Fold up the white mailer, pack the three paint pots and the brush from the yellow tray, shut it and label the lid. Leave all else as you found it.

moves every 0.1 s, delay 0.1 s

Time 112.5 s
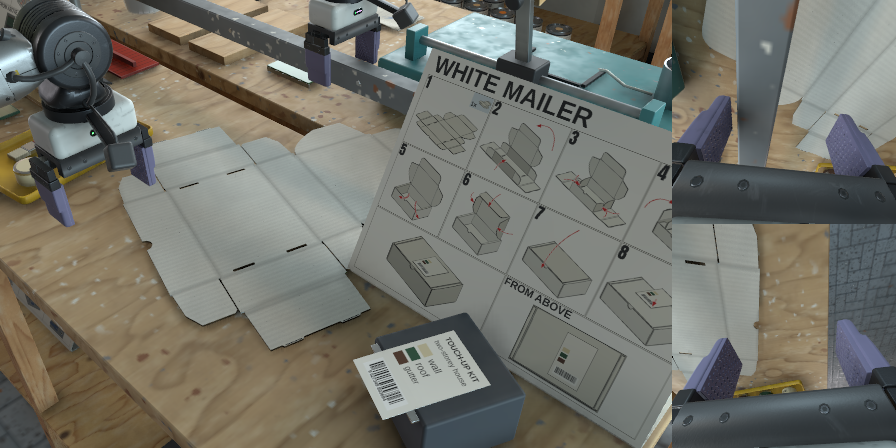C538 R436610406500600500432500427094e369572360 L505610487500600500432500427094e462572556

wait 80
R500495500e500495500 L500495500e500495500
R500487500e500487500 L500487500e500487500
R501478500e500479500 L501478500e500479500
R501474500e500476500 L501474500e501476500
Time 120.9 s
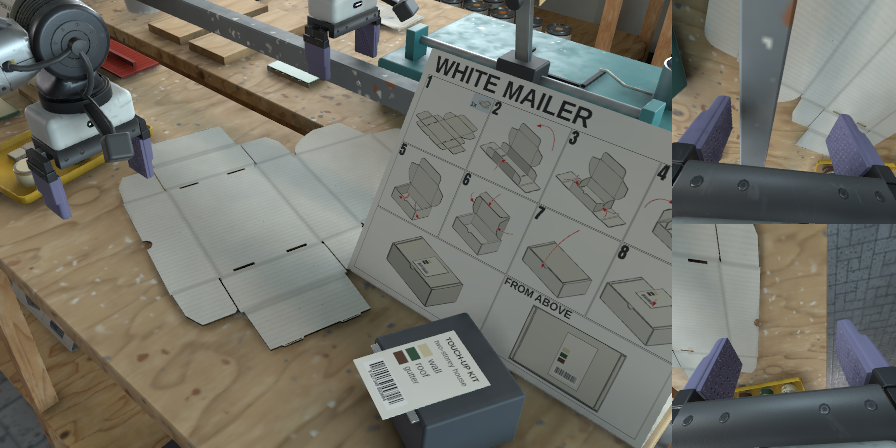C538 R436606406500600500432500427094e369569360 L505606487500600500432500427094e462570556

R500473500e501476499 L500473500e501476500
R499476500e500478499 L499477500e501478500
R500482500e499481500 L500483500e499481500
R500491500e499487501 L500491500e498486500
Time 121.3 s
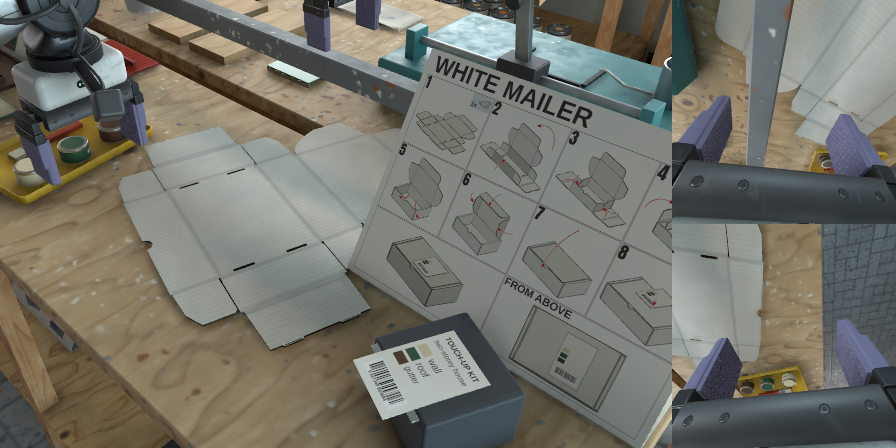C538 R436595406500600500432500427094e369559360 L505596487500600500432500427094e462560556

hold
hold
hold
hold
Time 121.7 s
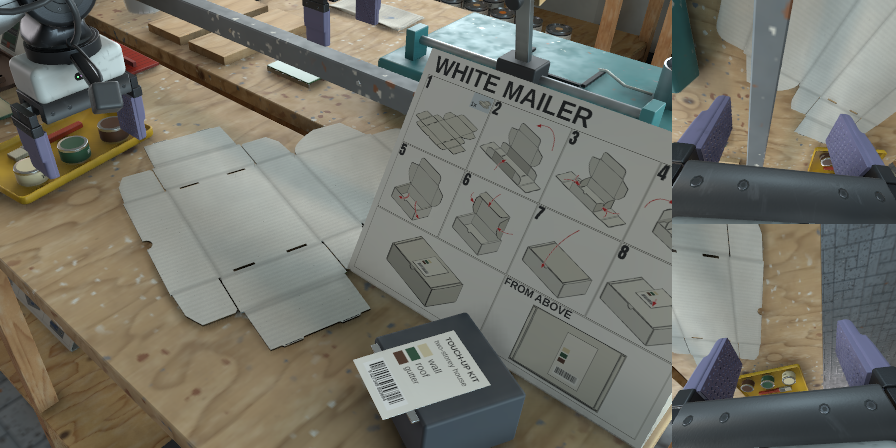C538 R436594406500600500432500427094e369556360 L504595487500600500432500427094e462556556

hold
L500500499
R499500499 L500500498 B500500501
R498500498500501500500 L500500497500501500500 B501500503
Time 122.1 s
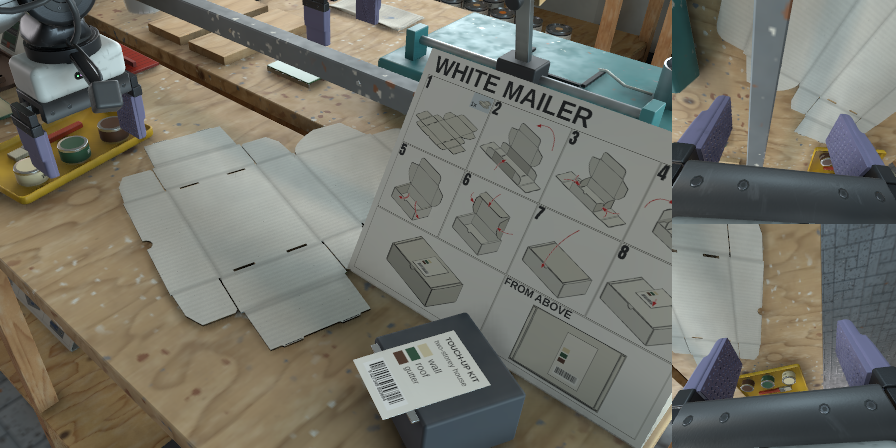C538 R436594406500600500432500427094e369556360 L505594487500600500432500427094e462556556

R497500498 L499500496 B501500505
R496500497500501500500 L499500494500501500500 B502500507
R494500496500502500500 L499499492500502500500 B502500508
R494500496500502500500 L500500491500502500500 B502500509
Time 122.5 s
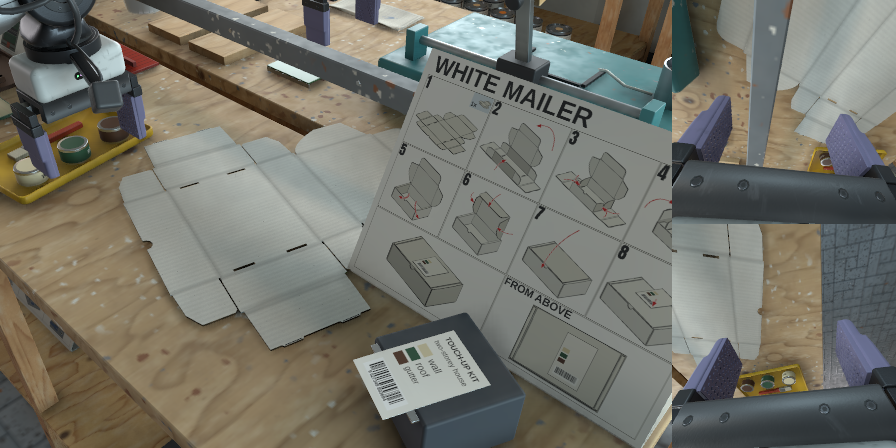C538 R436594406500600500432500427094e369556359 L504594487500600500432500427094e462557556

R493500496500502500500 L500500490500502500500 B503500510
R492500495500502500500 L499500489500502500500 B503500512
R492500493500503500500 L499500487500503500500 B504500513
R491500493500503500500 L498500486500503500500 B504500515
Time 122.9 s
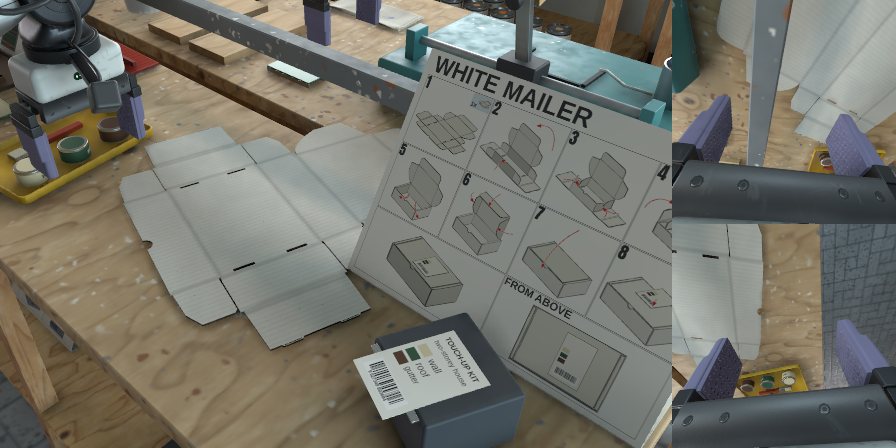C538 R436594406500600500432500427094e371557357 L505594487500600500432500427094e461559555

R489500493500503500500 L499499486500503500500 B504500516
R489500493500503500500 L499500484500503500500 B504499517
R488500493500504500500 L498500483500504500500 B505499518
R487500491500504500500 L498500482500504500500 B505500519
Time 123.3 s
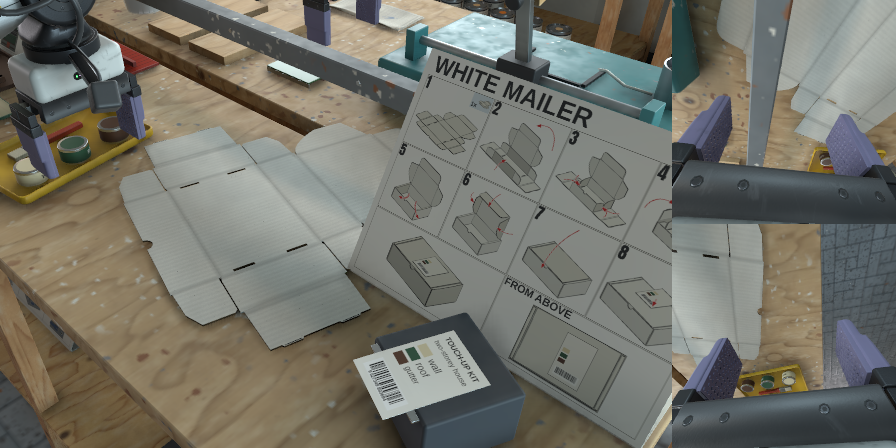C538 R436594406500600500432500427094e373558354 L505594487500600500432500427094e460561554

R488500492500504500500 L499500482500504500500 B505500520
R487500492500504501500 L499500482500504500500 B505499521
R485500491500504501500 L497501479500505500500 B506499522
R485500489500505500500 L498500479500505500500 B506499523
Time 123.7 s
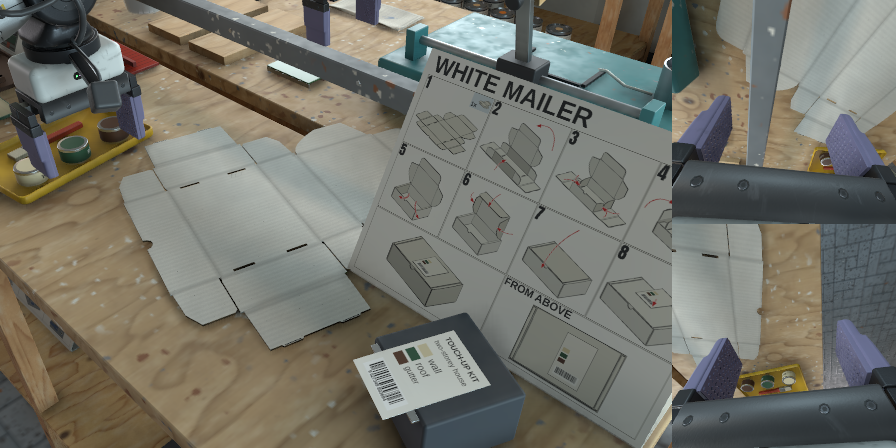C538 R435594406500600500432500427094e376559351 L504594487500600500432500427094e459564553

R486500491500505500500 L499499479500505500500 B507499524
R485500490500505500500 L498500479500505500500 B507499524
R485500490500505500500 L499500478500505500500 B506499525
R484500490500505500500 L498500478500505500500 B506498525
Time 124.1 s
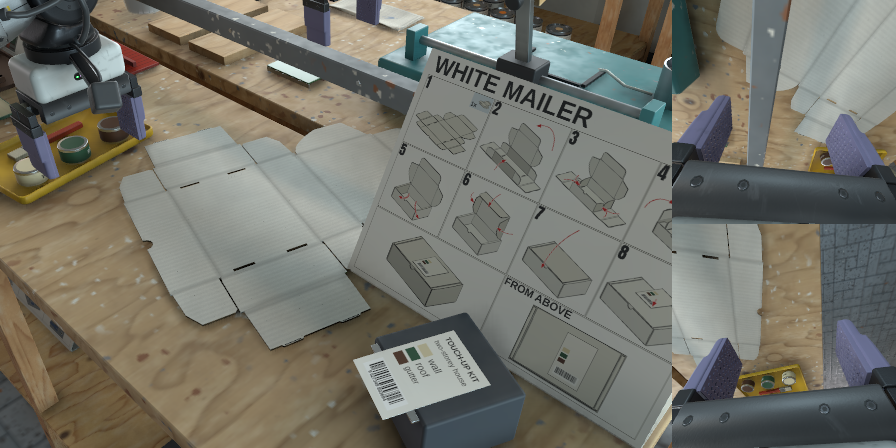C538 R436594406500600500432500427094e381560347 L505594486500600500431500427094e458566551

R484500491500505500500e486499489 L498500479500505500500 B506498525
R485500490500505500500e486498489 L498500477500505500500 B507499525
R485500490500505500500e486499489 L500500477500505500500 B507498526
R484500491500505500500 L499500478500505500500 B507497526
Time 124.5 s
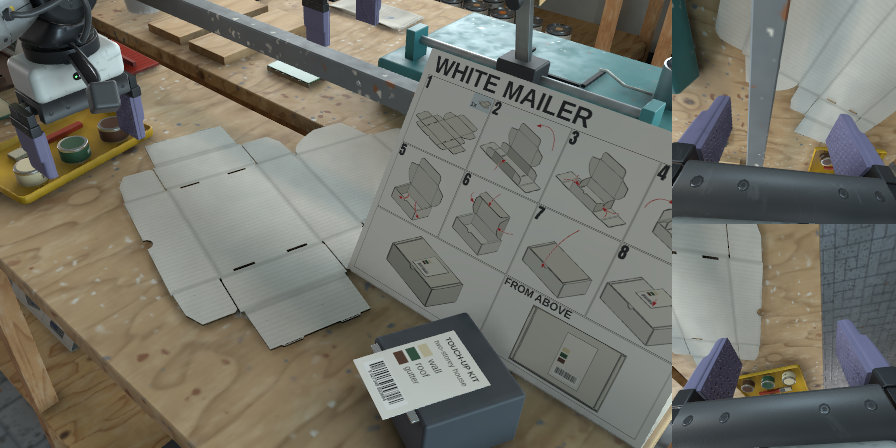C538 R436594406500600500432500427094e387559341 L505594487500600500431500427094e456568549

R483500490500505500500 L497501477500505500500 B507498525
R485500491500505500500 L499499479500505500500 B506498525
R487500492500505500500 L500499480500505500500 B506498525
R485500490500505501500 L498501479500505500500 B506498525
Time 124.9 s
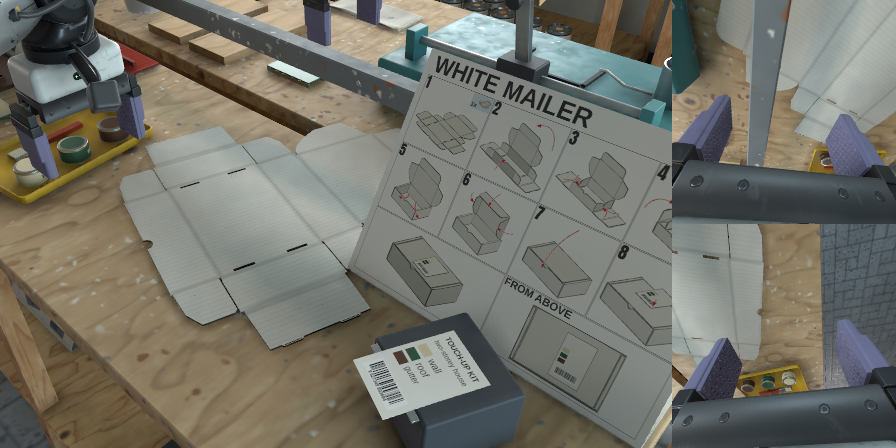C538 R436594406501600500432500427094e391560338 L505594487500600500431500427094e455569548

R486500491500505501500 L499500479500505500500 B506497524
R486500492500505500500 L500500480500504500500 B506497524
R486500492500505500500 L499500480500504500500 B506498523
R487500493500504500500 L500500482500505500500 B505498522
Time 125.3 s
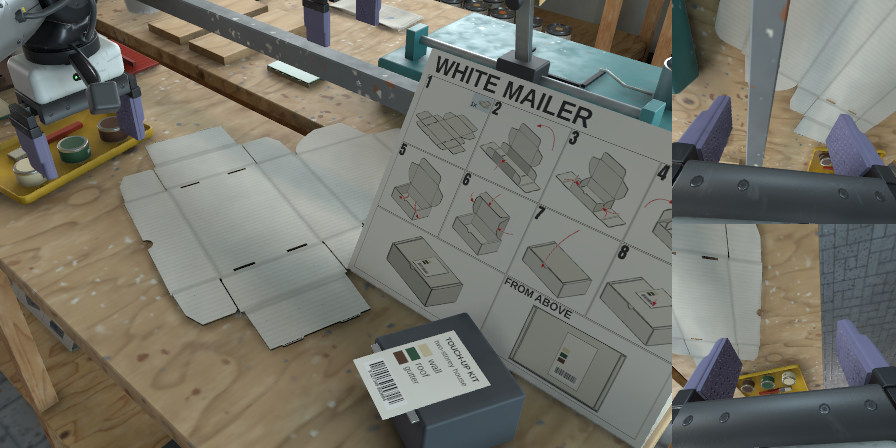C538 R436594405500600500431500427094e396560335 L505595486500600500432500427094e454570546

R488500493500504500500 L500500482500505500500 B505497522
R488500492500504500500 L499500482500504500500 B505497521
R489500493500504500500 L500500483500504500500 B505498520
R490500494500504500500 L501500486500503500500 B504498518
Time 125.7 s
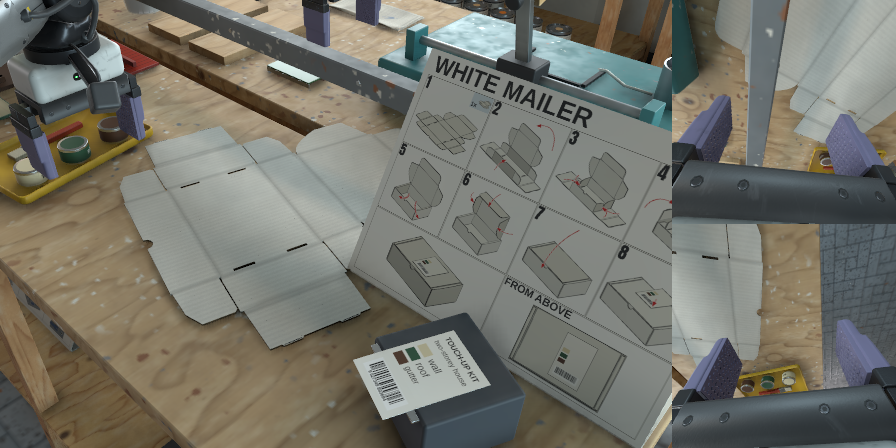C538 R436594405500600500432500427094e401560333 L505594486500600500431500427094e452570545

R490500495500503500500 L500500487500503500500 B504498517
R490500493500503500500 L499500486499503500500 B504498516
R492500495500503500500 L501499487500503500500 B503498515
R493500496500503500500 L500500488500503500500 B503498514
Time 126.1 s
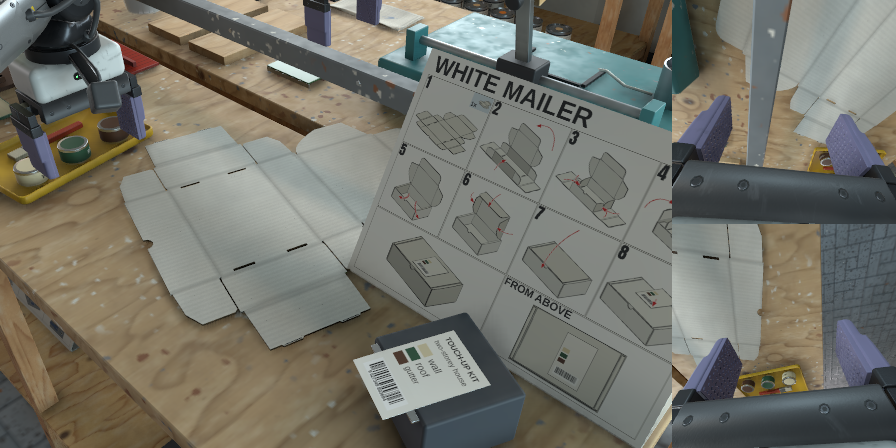C538 R436594406501600500432500427094e405560331 L505594487500600500432500427094e451570544

R493500496500503501500 L499501489500503500500 B503498513
R494500496 L500500492500502500500 B502498512
R495500496500502500500 L501499492500502500500 B502499510
R495501497 L500500493 B502499508
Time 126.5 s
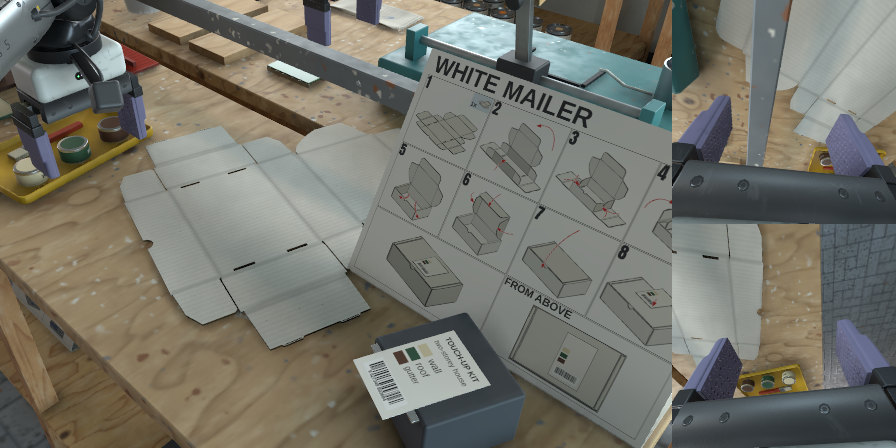C538 R436594405500600500432500427094e408560330 L505594486500600500432500427094e450570543

R497500499500501500500 L501500495500501500500 B501499506
R497500498500501500500 L500500496500501500500 B501499505
R498500499 L499500498 B501500504
L500500499
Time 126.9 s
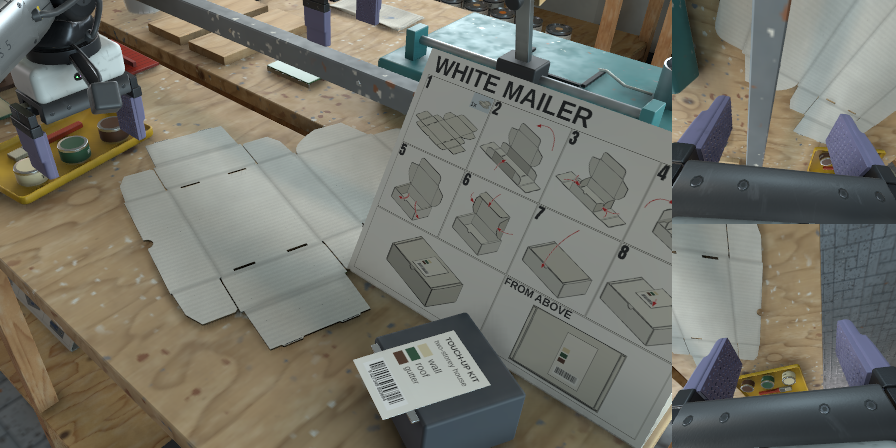C538 R436594406500600500432500427094e410560329 L505594487500600500432500427094e450570543

R500500500
hold
hold
hold
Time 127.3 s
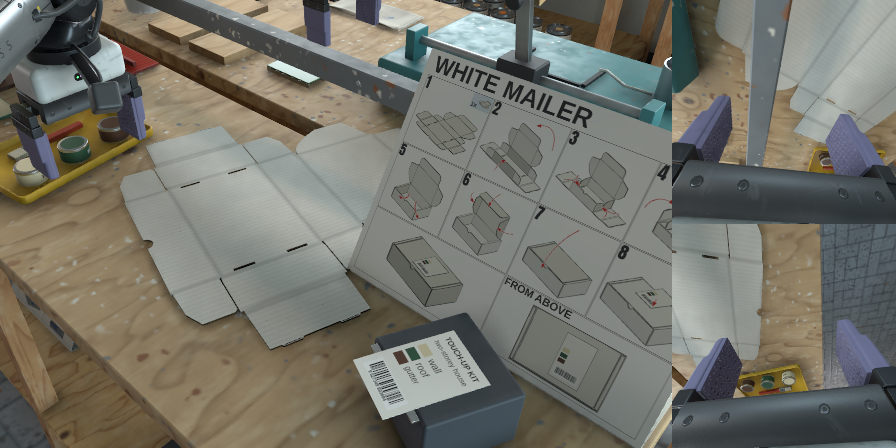C538 R436594406500600500432500427094e410560329 L505594487500600500432500427094e450570543

hold
hold
hold
hold
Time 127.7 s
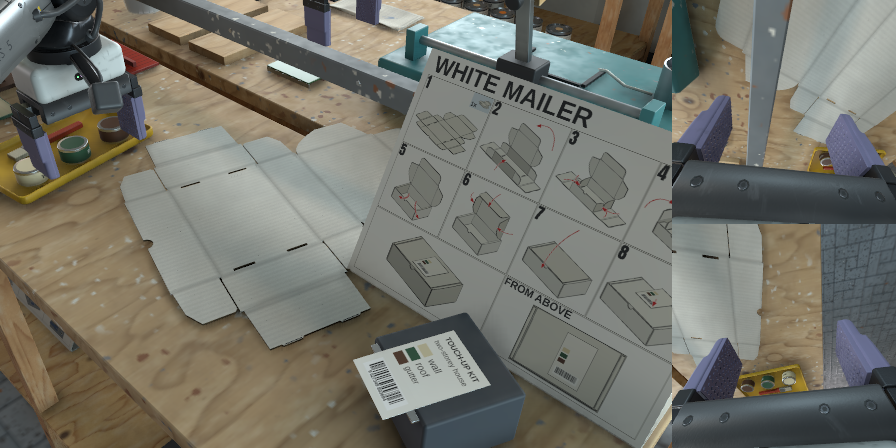C538 R436594406500600500432500427094e410560329 L505594487500600500432500427094e450570543

hold
hold
hold
hold
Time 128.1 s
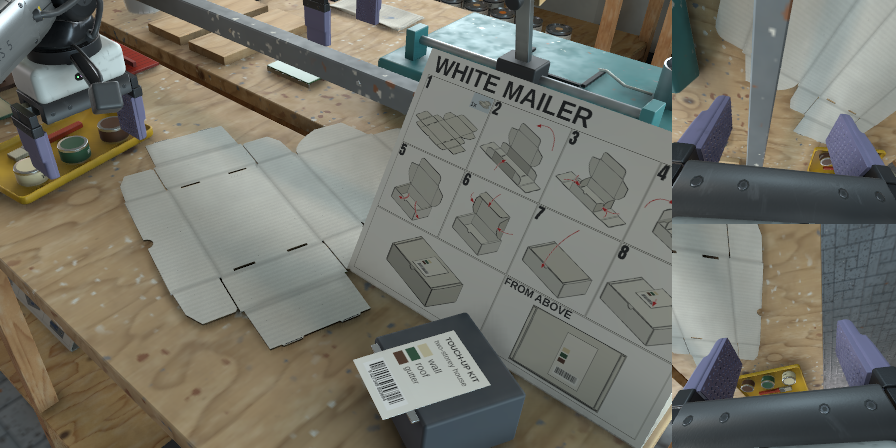C538 R436594406500600500432500427094e410560329 L505594487500600500432500427094e450570543

hold
hold
hold
hold
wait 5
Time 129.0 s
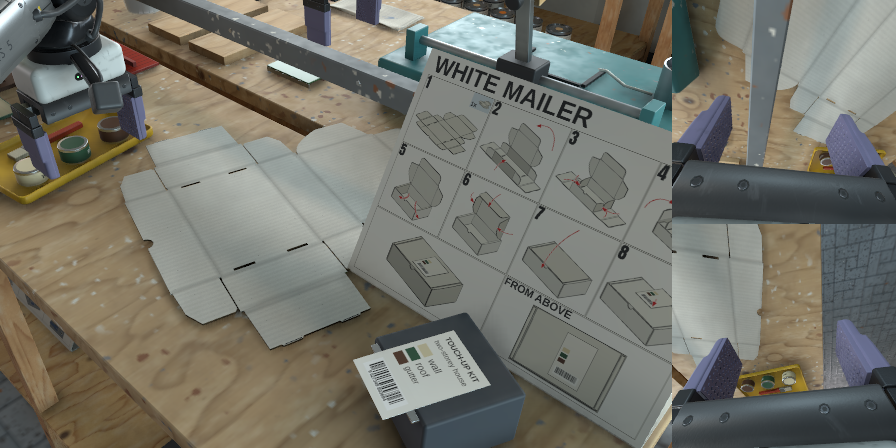C538 R436594406500600500432500427094e410560329 L505594487500600500432500427094e450570543

hold
hold
hold
hold
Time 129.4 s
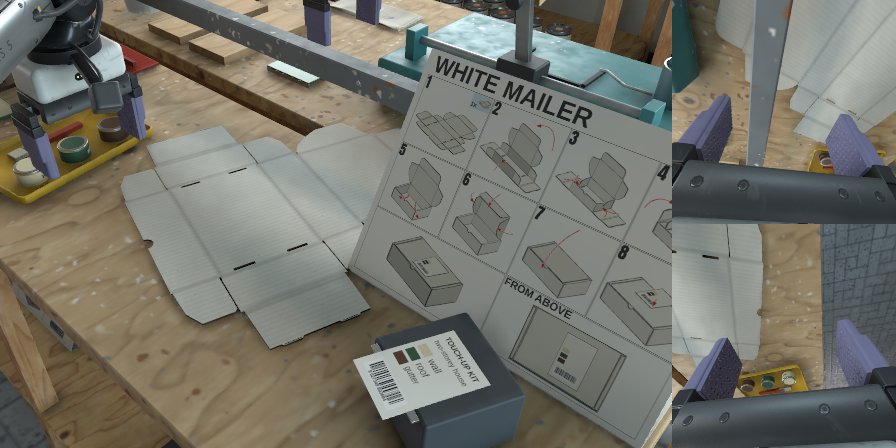C538 R436594406500600500432500427094e410560329 L505594487500600500432500427094e450570543

hold
hold
hold
hold
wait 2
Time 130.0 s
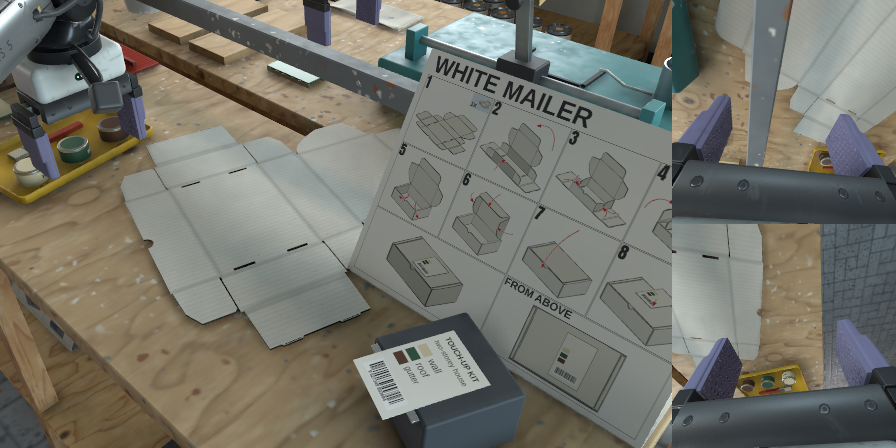C538 R436594406500600500432500427094e410560329 L505594487500600500432500427094e450570543

hold
hold
hold
hold
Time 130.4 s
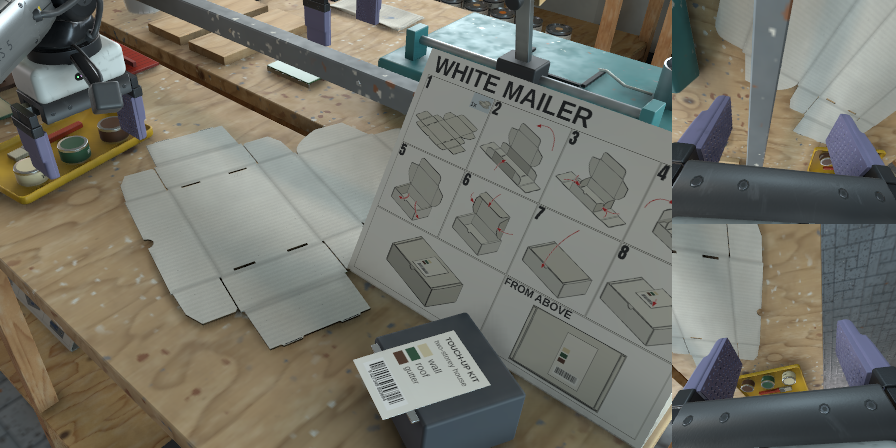C538 R436594406500600500432500427094e410560329 L505594487500600500432500427094e450570543

hold
hold
hold
hold
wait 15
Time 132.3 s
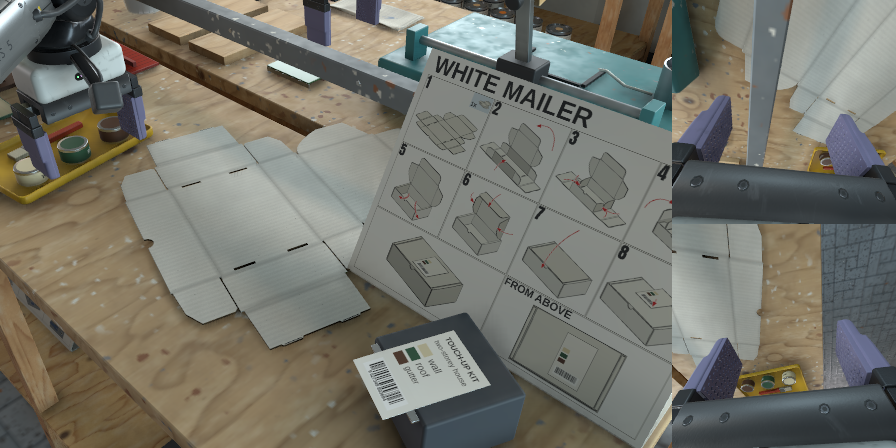C538 R436594406500600500432500427094e410560329 L505594487500600500432500427094e450570543

hold
hold
hold
hold
hold
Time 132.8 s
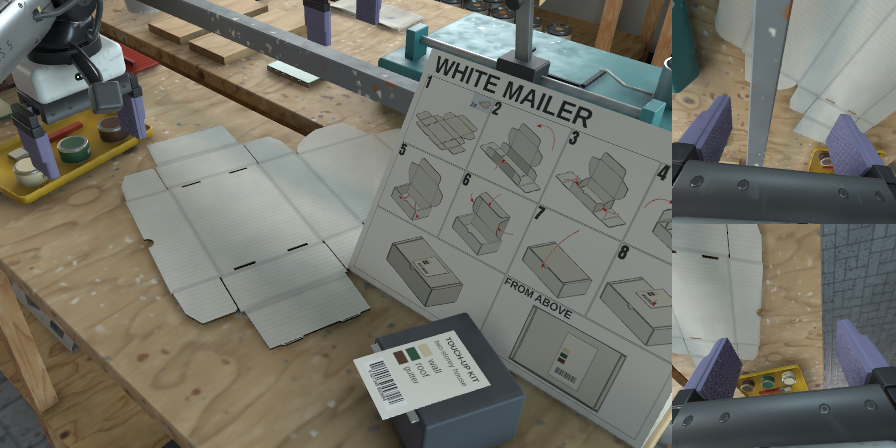C538 R436594406500600500432500427094e410560329 L505594487500600500432500427094e450570543

hold
hold
hold
hold
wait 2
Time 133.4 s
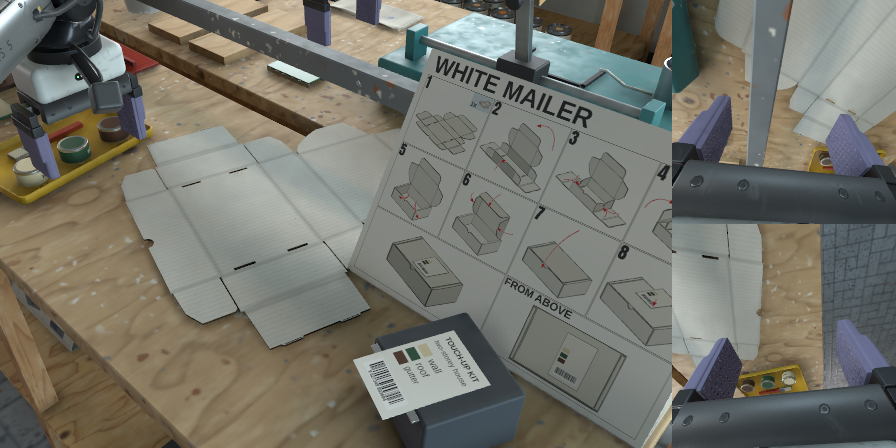C538 R436594406500600500432500427094e410560329 L505594487500600500432500427094e450570543

hold
hold
hold
hold
hold
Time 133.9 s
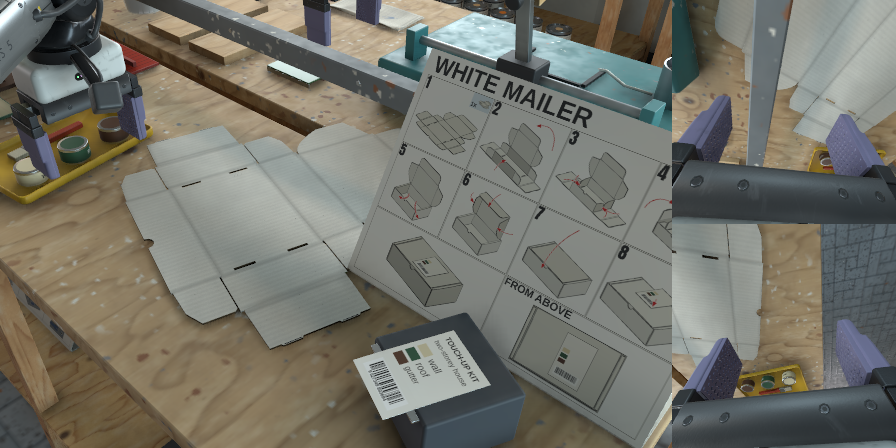C538 R436594406500600500432500427094e410560329 L505594487500600500432500427094e450570543

hold
hold
hold
hold
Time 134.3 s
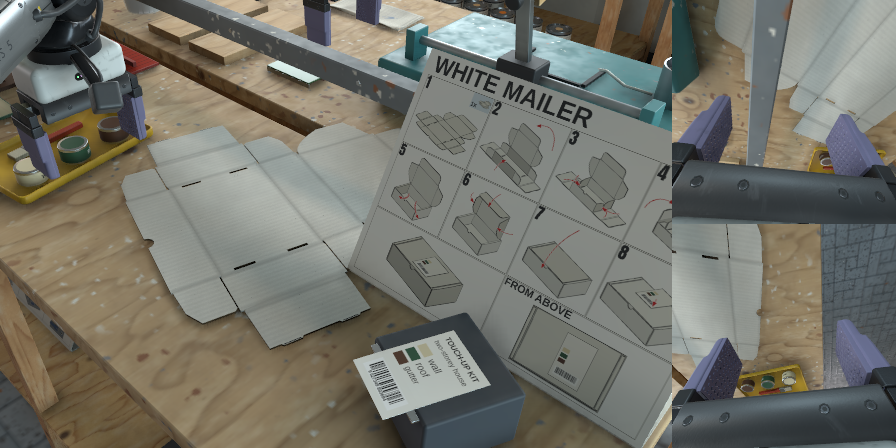C538 R436594406500600500432500427094e410560329 L505594487500600500432500427094e450570543

R516515503500489500460 L477505494500490500460e494500512
R531530506501477500460 L454511487499479500460e490498524
R538537508501472500460 L442516486499474500460e489496528
R538536508501472500500 L443519487499473500500e490496523
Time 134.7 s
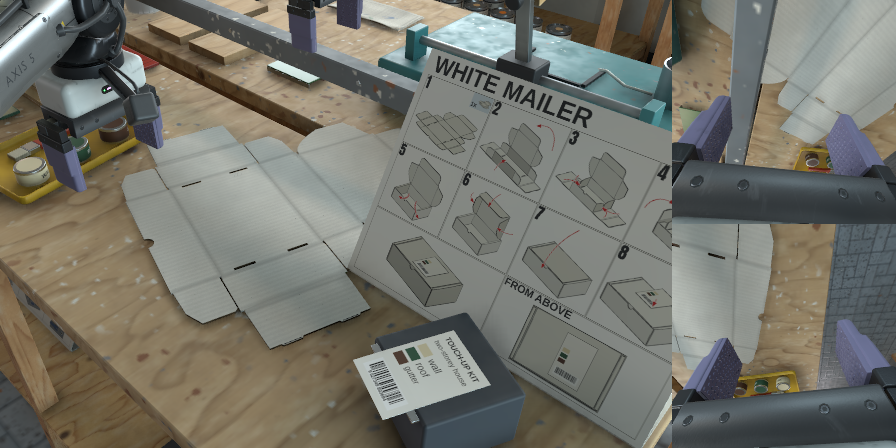C538 R444602407500600501448501414093e414561332 L493597483500600500447500415094e447570550

R539536507501472499460 L445525489499472501500e484508515
R539536507501471499460 L449532492498471501460
R538537507501471499460 L455541496498471501460
R539536507501472500460 L461546500499471501460
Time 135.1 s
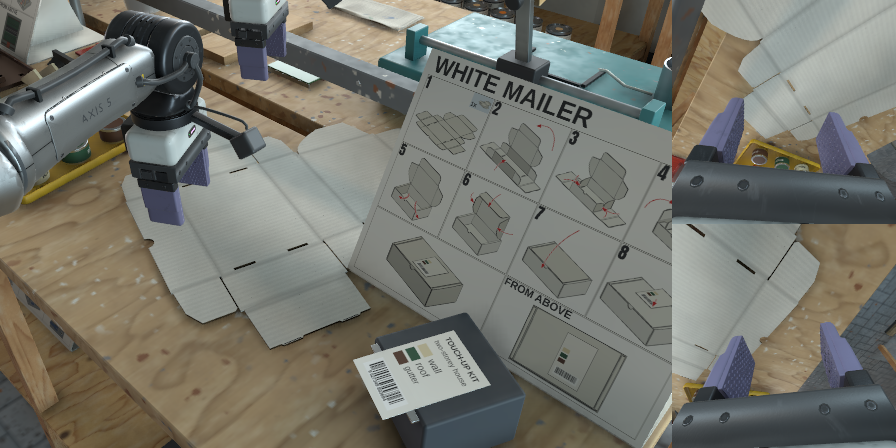C538 R458616410499600502482502402062e419563338 L473607480501600499480499402068e441573554

R539536507501472499460 L465549502499471501460
R539536508501472499460 L467551503499471500460
R538537508501472499465 L468552503499471500460
R536534507501473499500 L470548504499473500500
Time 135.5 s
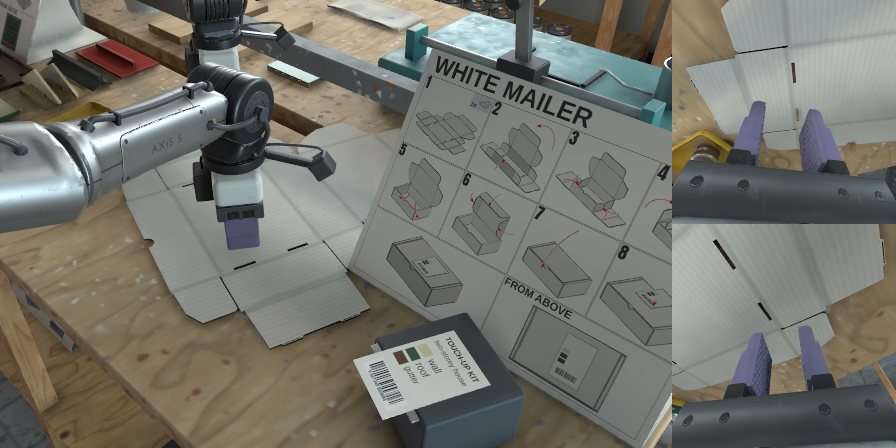C538 R474631413499600503523503403026e427565349 L458627480501600497523497403032e425585556

R523521504500483499500 L481530502499483500500
hold
R503500500500499500500
L501499500
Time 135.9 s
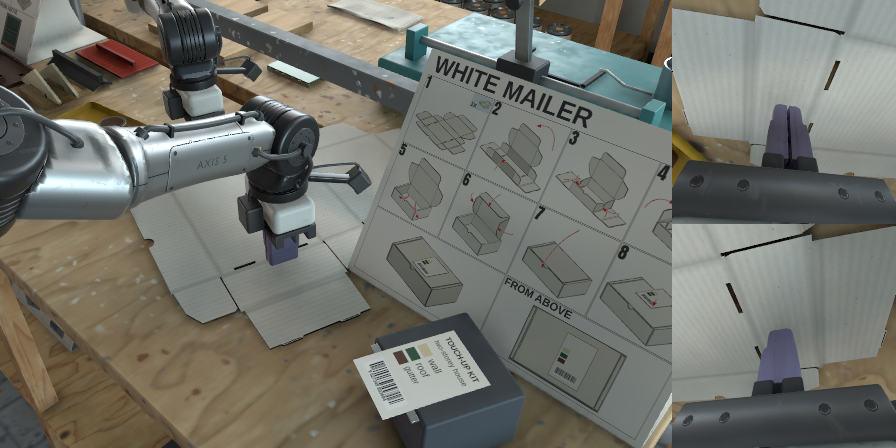C538 R484640415498600503546503411000e432567358 L449640481501600497547496412000e413591556

hold
hold
hold
hold
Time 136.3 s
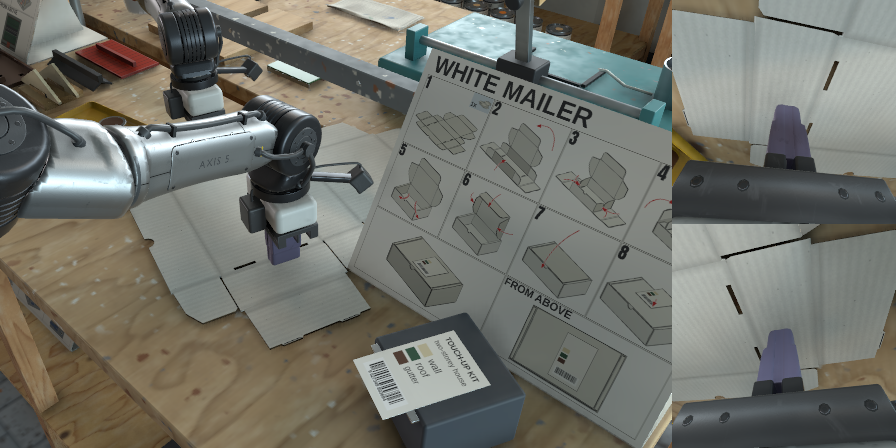C538 R484640415498600503546504411000e432567358 L449640481501600497547496412000e413591556

hold
hold
hold
hold
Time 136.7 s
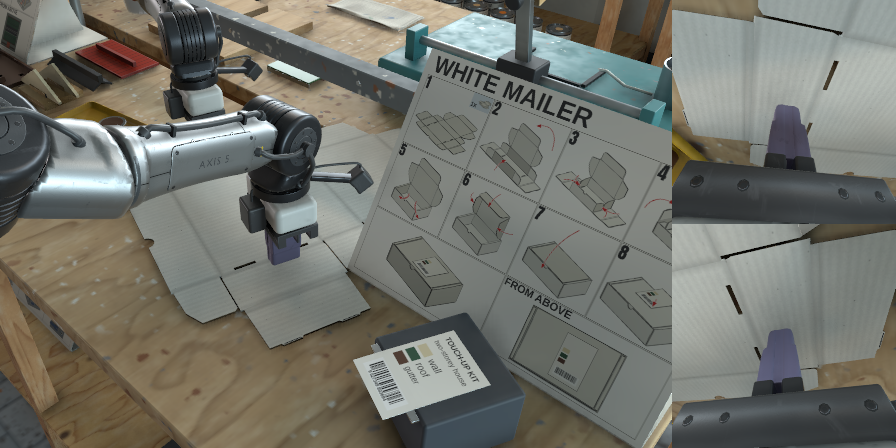C538 R485640415498600503546504411000e432567358 L449640481501600497546496412000e413591556

hold
R500501500 L500501500
R500503500 L500503500
R500506500 L499505500
R499506500 L499506500
R499506501500499500500 L499506500500499500500
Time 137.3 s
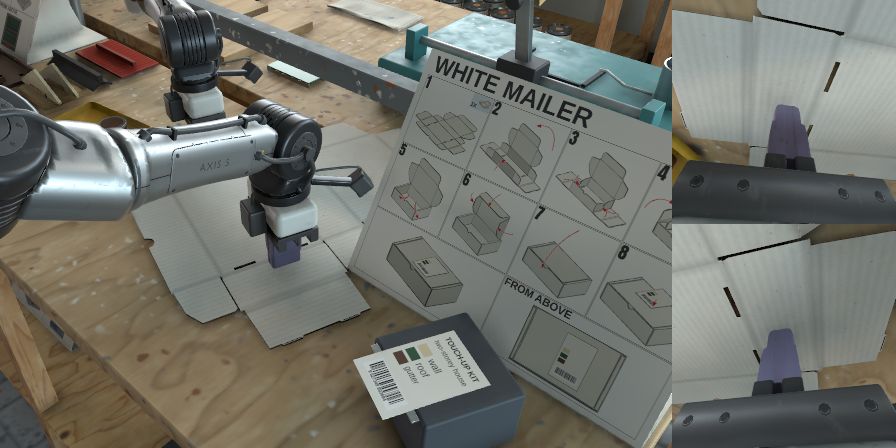C538 R485642415498600503546504411000e432567358 L449642481501600497546496412000e413591556

R500506500 L500506500
R500506500e501499503 L500506500e501499500
R500506500 L499506500
R501506500 L500506500
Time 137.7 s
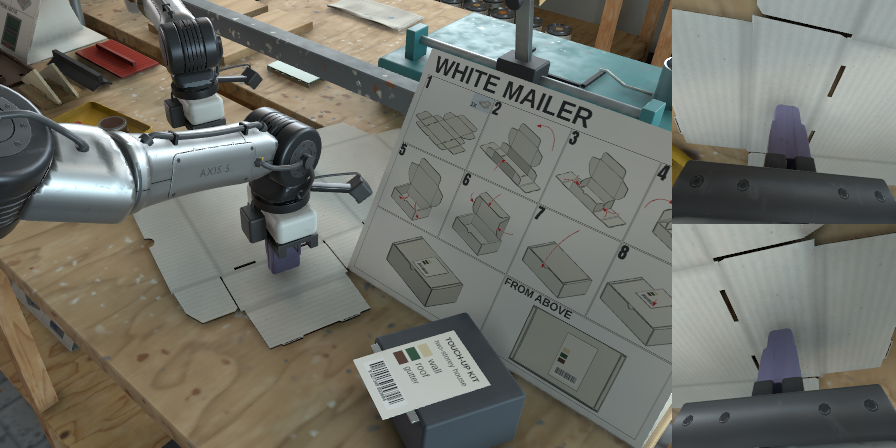C538 R484644415498600503547504412000e432568360 L449644481501600497547496412000e413591556

R500506500 L499506500
R500506500 L500506500
R500506501 L500506500
R500506501 L500506500
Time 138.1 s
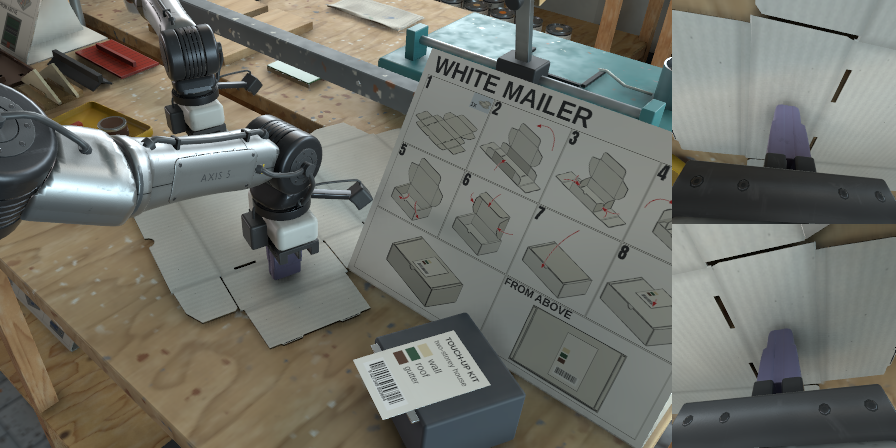C538 R485647415498600503547504412000e432568361 L449647481501600497547496412000e412591556

R500506500 L500506500
R500500500 L500500500
hold
hold
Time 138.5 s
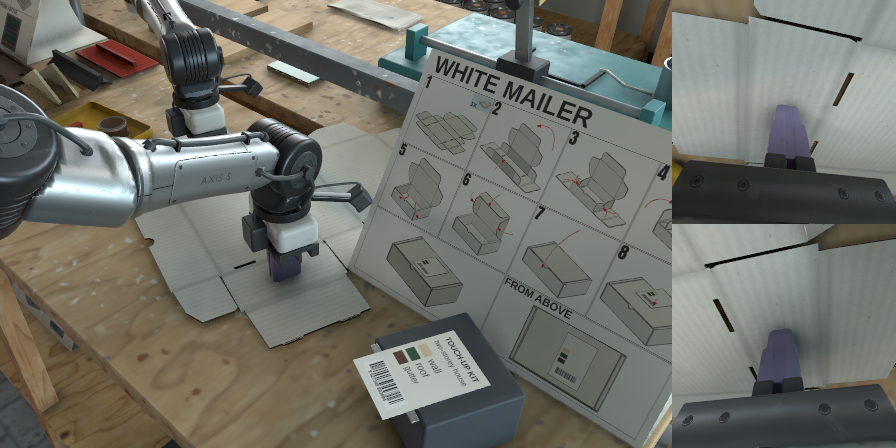C538 R485648415498600503547504412000e432569361 L449648481501600497547496412000e412592555

hold
hold
hold
hold
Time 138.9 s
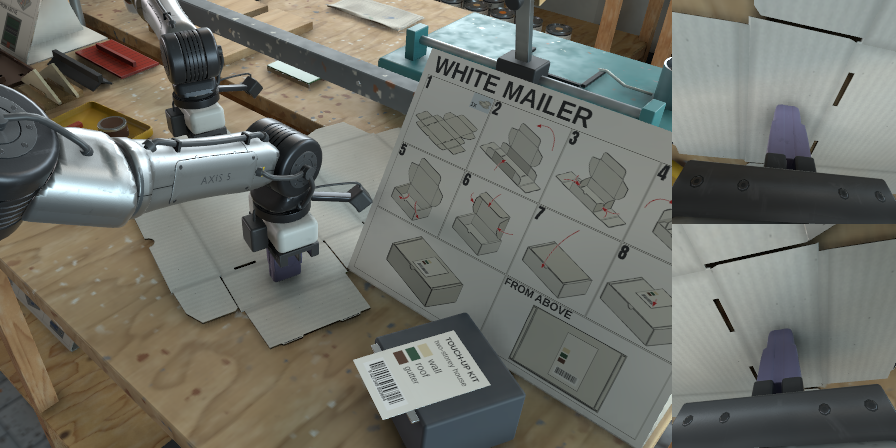C538 R485648415498600503547504412000e432569361 L449648481501600497547496412000e412592555

hold
hold
hold
hold
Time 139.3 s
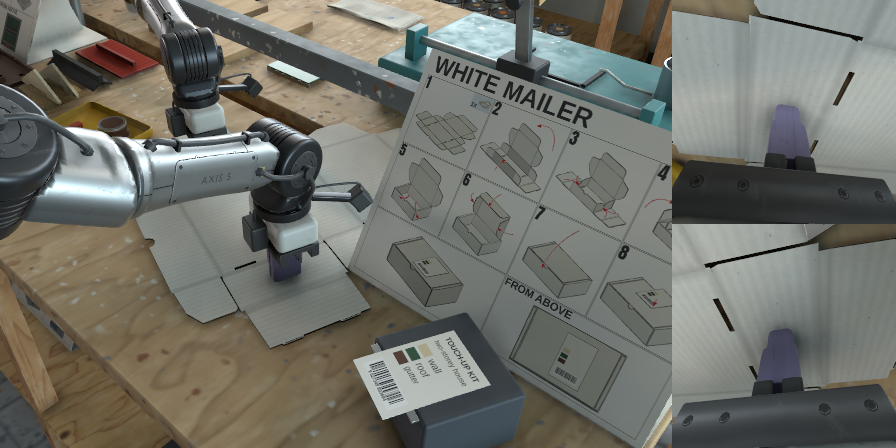C538 R485648415498600503547504412000e432569361 L449648481502600497547496412000e412592555

hold
hold
hold
hold
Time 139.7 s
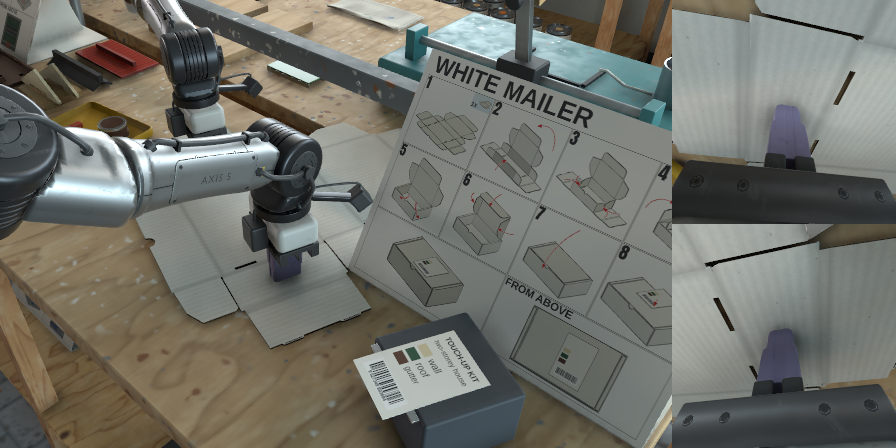C538 R485648415498600503547504412000e432569361 L449648481501600497547496412000e412592555

hold
hold
hold
hold
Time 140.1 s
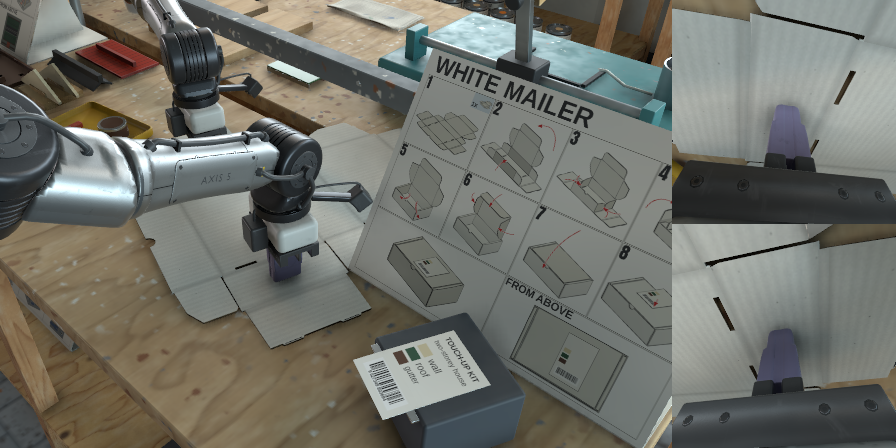C538 R485648415498600503547504412000e432569361 L449648481502600497547496412000e412592555

hold
hold
hold
hold
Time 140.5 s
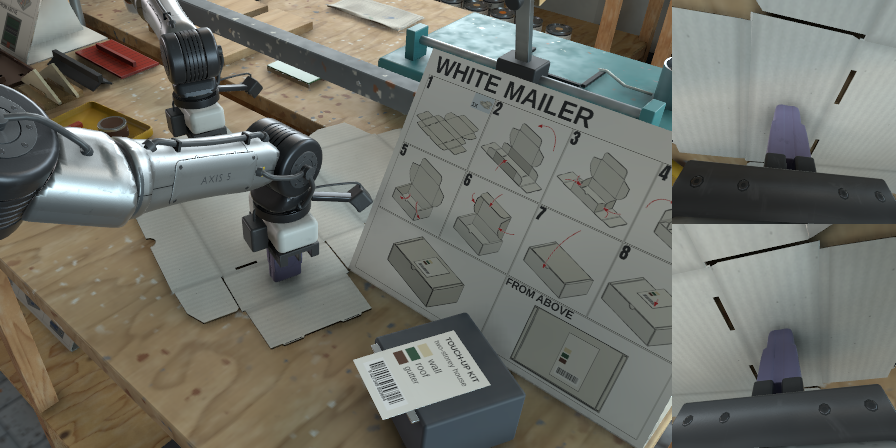C538 R485648415498600503547504412000e432569361 L449648481502600497547496412000e412592555

hold
hold
hold
hold
